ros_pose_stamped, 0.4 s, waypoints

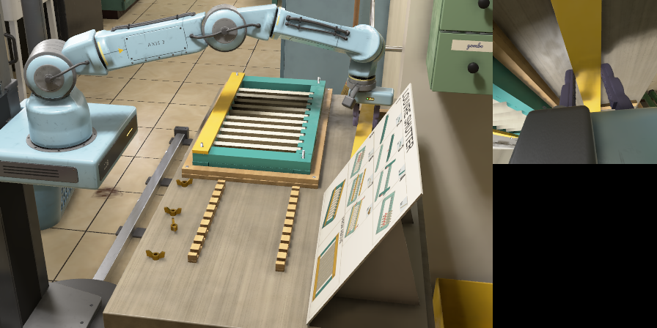R 765 150 41, 0 0 -100, 100 -6 0, 35. Base. Camera 752 -1459 773, -14 87 -47, 99 16 0
pose: {position: {x: 0.7653, y: 0.1501, z: 0.0405}, orientation: {x: -0.729, y: -0.685, z: -0.001, w: 0.001}}
gripper: {position: 0.0348}
base: {forward: 0.0000, left: 0.0000, turn_left: 0.000}

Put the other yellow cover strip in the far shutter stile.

pose: {position: {x: 0.6848, y: 0.1395, z: 0.0836}, orientation: {x: -0.717, y: -0.697, z: 0.005, w: -0.005}}
gripper: {position: 0.0000}
base: {forward: 0.0000, left: 0.0001, turn_left: 0.000}
